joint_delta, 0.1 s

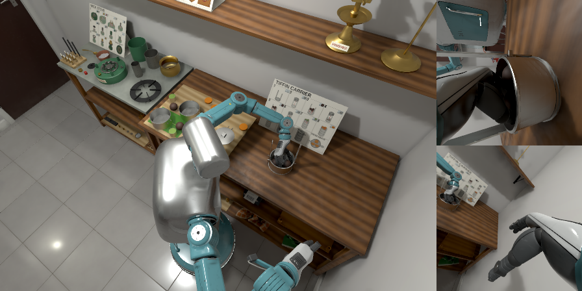R joints 116 88 -50 113 113 -87 7, 381 -360 417, 23 13 -97, 84 48 26, 96, tips 15 -12 123, 21 106 124, 4 106 125. L joints 86 47 -93 76 139 -66 -145, 537 175 45, 40 -51 -77, 79 61 0, 37, tips 15 -11 124, 15 -82 126, 6 -44 74. Torso joints 253. Base. Camera 155 -505 1296, 2 56 -83, 99 -10 -5

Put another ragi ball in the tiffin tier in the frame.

L504502501504500498505499t500500500i500500500m500500500
